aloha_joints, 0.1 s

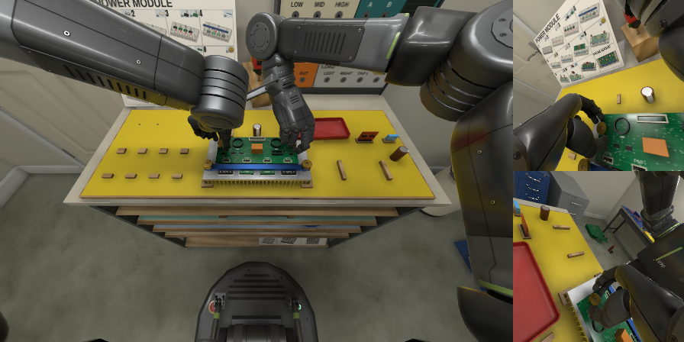R joints 120 11 -108 73 128 -115 -152, 483 -93 78, 0 -1 -100, -85 -53 0, 28, tips 15 26 124, 24 69 125, 7 68 125, -10 40 66, -22 39 59. L joints 145 17 -124 117 87 -76 125, 483 90 77, 0 0 -100, -85 -53 0, 29, tips 15 -25 124, 24 -68 125, 7 -69 125, -10 -40 66, -21 -39 60. Torso joints 149. Base. Head 0 45. Camera 181 0 410, 54 0 -84, 0 -100 0
[2.532, 0.292, -2.172, 2.049, 1.512, -1.328, 2.175, 0.30, 0.015, -0.025, 0.124, 0.024, -0.068, 0.125, 0.007, -0.069, 0.125, -0.010, -0.040, 0.066, -0.021, -0.039, 0.060, 2.102, 0.195, -1.887, 1.273, 2.228, -2.012, -2.647, 0.29, 0.015, 0.026, 0.124, 0.024, 0.069, 0.125, 0.007, 0.068, 0.125, -0.010, 0.040, 0.066, -0.022, 0.039, 0.059, 0.149, 0.000, 0.000, 0.000, 0.000, 0.785]

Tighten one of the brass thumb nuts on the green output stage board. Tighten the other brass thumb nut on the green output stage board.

[2.532, 0.295, -2.172, 2.051, 1.508, -1.324, 2.168, 0.25, 0.015, -0.029, 0.124, 0.024, -0.064, 0.125, 0.007, -0.064, 0.125, -0.010, -0.041, 0.065, -0.021, -0.039, 0.059, 2.100, 0.200, -1.883, 1.273, 2.232, -2.007, -2.643, 0.24, 0.015, 0.030, 0.124, 0.024, 0.065, 0.125, 0.007, 0.063, 0.125, -0.010, 0.040, 0.065, -0.021, 0.039, 0.060, 0.149, 0.000, 0.000, 0.000, -0.001, 0.785]
